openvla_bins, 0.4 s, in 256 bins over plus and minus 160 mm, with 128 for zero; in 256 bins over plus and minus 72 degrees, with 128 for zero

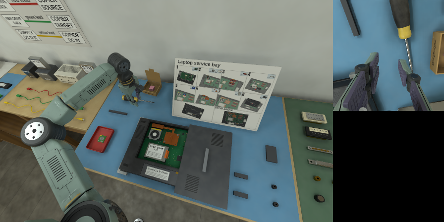R -164 -61 810, 11 53 84, 49 -76 42, 34. Base. Camera 1562, -12 -54 -83

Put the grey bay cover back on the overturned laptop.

181 166 91 131 143 151 73 128 128 128
